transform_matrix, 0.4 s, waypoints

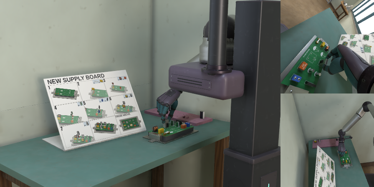R 431 -84 63, 18 5 -98, -17 98 1, 10, tips 15 30 124, 15 65 126, 7 44 68, -10 41 61, -22 40 55. Base. Camera -822 1010 513, 78 -59 -20, -60 -80 0
matrix: -0.968 -0.172 0.182 0.431 -0.167 0.985 0.045 -0.084 -0.187 0.014 -0.982 0.063; gripper: 0.010; thumb: 0.015 0.030 0.124; index: 0.015 0.065 0.126; middle: 0.007 0.044 0.068; ring: -0.010 0.041 0.061; little: -0.022 0.040 0.055
base: 0.000 0.000 0.000

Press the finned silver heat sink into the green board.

matrix: -0.968 -0.172 0.182 0.431 -0.167 0.985 0.045 -0.084 -0.187 0.013 -0.982 0.060; gripper: 0.000; thumb: 0.016 0.034 0.123; index: 0.016 0.060 0.125; little: -0.021 0.040 0.055
